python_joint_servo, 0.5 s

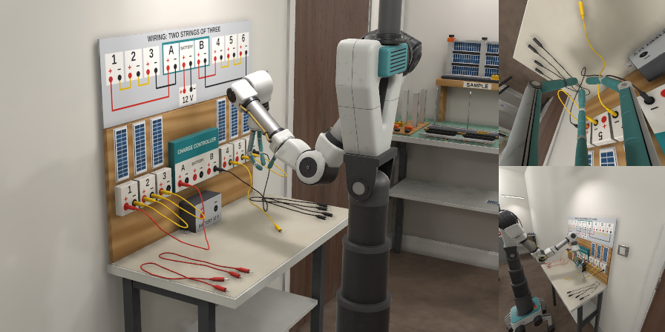R joints 26 -9 11 102 -32 -115 -35, 508 -362 984, 7 -28 -96, 98 19 2, 20, tips 0 -17 199, 15 8 200, -14 8 200. Torso joints 514. Base. Camera -625 1631 1631, 49 -83 -27, -86 -51 0
arm.servo_j([0.446, -0.165, 0.198, 1.779, -0.563, -2.011, -0.602])
arm.gripper.move(0.020)
arm.move_thumb(0.000, -0.017, 0.199)
arm.move_index(0.015, 0.008, 0.200)
arm.move_middle(-0.014, 0.008, 0.200)
torso.move(0.514)
base.move(0.000, 0.000, 0.000)

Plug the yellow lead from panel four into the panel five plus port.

arm.servo_j([0.644, -0.410, 0.692, 1.771, -0.757, -1.977, -0.274])
arm.gripper.move(0.015)
arm.move_thumb(0.000, -0.015, 0.199)
arm.move_index(0.011, 0.006, 0.199)
arm.move_middle(-0.010, 0.006, 0.199)
